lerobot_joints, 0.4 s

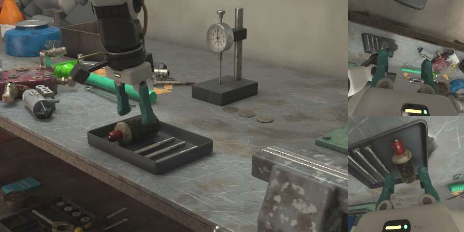R joints 0 60 17 85 -32 31 35, 542 -77 57, 15 0 -99, -1 100 0, 51. L joints -22 14 3 112 -1 55 25, 402 23 278, 0 0 -100, 0 100 0, 72. Torso joints 741. Camera -29 -800 373, 64 69 -33, 73 -68 -2
{"right_j1.pos": -0.2, "right_j2.pos": 60.4, "right_j3.pos": 16.9, "right_j4.pos": 85.0, "right_j5.pos": -32.4, "right_j6.pos": 30.6, "right_j7.pos": 34.6, "right_grip.pos": 71, "left_j1.pos": -21.6, "left_j2.pos": 13.9, "left_j3.pos": 3.3, "left_j4.pos": 111.6, "left_j5.pos": -1.0, "left_j6.pos": 54.6, "left_j7.pos": 25.3, "left_grip.pos": 100, "t1.pos": 741.3}

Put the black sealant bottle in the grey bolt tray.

{"right_j1.pos": 0.8, "right_j2.pos": 40.4, "right_j3.pos": 13.8, "right_j4.pos": 109.4, "right_j5.pos": -33.9, "right_j6.pos": 19.9, "right_j7.pos": 39.2, "right_grip.pos": 99, "left_j1.pos": -21.6, "left_j2.pos": 13.9, "left_j3.pos": 3.2, "left_j4.pos": 111.5, "left_j5.pos": -1.0, "left_j6.pos": 54.6, "left_j7.pos": 25.3, "left_grip.pos": 100, "t1.pos": 741.2}
